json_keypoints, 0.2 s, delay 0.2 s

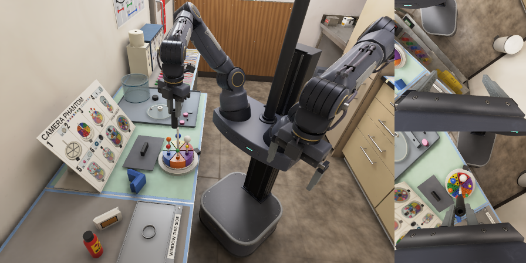R 455 -119 275, 1 0 -100, -25 97 0, 24. L 397 323 307, 0 0 -100, 0 100 0, 110. Base. Camera 854 459 758, -52 -58 -63, -76 64 4
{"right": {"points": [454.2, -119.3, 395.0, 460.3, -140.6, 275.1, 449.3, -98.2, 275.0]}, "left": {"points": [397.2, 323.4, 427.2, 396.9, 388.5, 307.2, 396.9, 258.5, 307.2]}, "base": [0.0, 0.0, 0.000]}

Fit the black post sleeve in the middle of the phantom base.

{"right": {"points": [439.4, -123.7, 384.3, 442.6, -132.7, 264.3, 437.5, -112.9, 264.4]}, "left": {"points": [396.9, 323.3, 427.2, 396.8, 388.4, 307.3, 396.7, 258.4, 307.2]}}
